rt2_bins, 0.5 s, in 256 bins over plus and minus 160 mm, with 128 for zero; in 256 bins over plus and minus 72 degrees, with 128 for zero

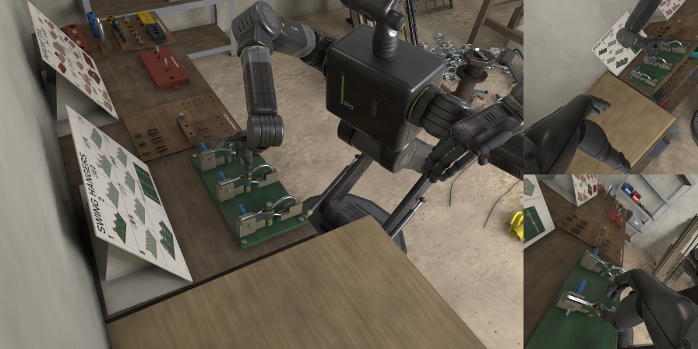R 487 -66 95, 0 -1 -100, -42 -91 1, 24, tips 15 27 125, 24 66 126, 6 66 125, -10 40 66, -21 39 59. L 326 367 312, 0 0 -100, -87 49 0, 96, tips 15 12 123, 21 -106 124, 4 -106 125, -13 -107 122, -28 -104 102. Base. Camera 999 546 861, -48 -52 -71, -75 67 2

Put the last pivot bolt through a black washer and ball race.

0 126 107 136 128 128 164 191 128 128 128 128 128 128 128 128 128 128 128 128 128 128 128 128 128 128 128 128 128 0 128 128 128 128 128 128 128 128 128 128 128 128 128 128 128 128 128 128
